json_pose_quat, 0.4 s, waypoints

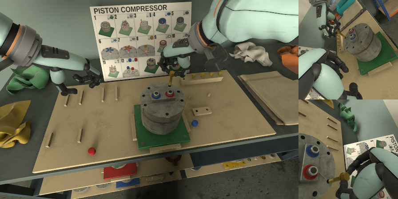R 506 -70 202, 9 -5 -99, 52 85 0, 5, tips 15 25 91, 15 48 92, 6 37 53. L 426 145 223, 0 0 -100, -44 90 0, 15, tips 14 -20 91, 14 -58 91, 5 -37 62. Base. Head -1 37. Camera 206 -1 460, 63 -1 -78, -2 -100 0
{"right": {"position": [0.506, -0.070, 0.202], "rotation": [0.049, 0.272, 0.961, -0.013], "gripper": 0.005, "thumb": [0.015, 0.025, 0.091], "index": [0.015, 0.048, 0.092], "middle": [0.006, 0.037, 0.053]}, "left": {"position": [0.426, 0.145, 0.223], "rotation": [0.001, 0.228, -0.974, 0.000], "gripper": 0.015, "thumb": [0.014, -0.020, 0.091], "index": [0.014, -0.058, 0.091], "middle": [0.005, -0.037, 0.062]}, "base": [0.000, 0.000, 0.000], "head": [-0.017, 0.646]}

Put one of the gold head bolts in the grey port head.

{"right": {"position": [0.506, -0.070, 0.192], "rotation": [0.051, 0.272, 0.961, -0.013], "gripper": 0.000, "thumb": [0.016, 0.032, 0.088], "index": [0.016, 0.042, 0.088], "middle": [0.006, 0.038, 0.053]}, "left": {"rotation": [0.001, 0.229, -0.973, -0.002]}, "base": [0.001, -0.001, 0.000]}
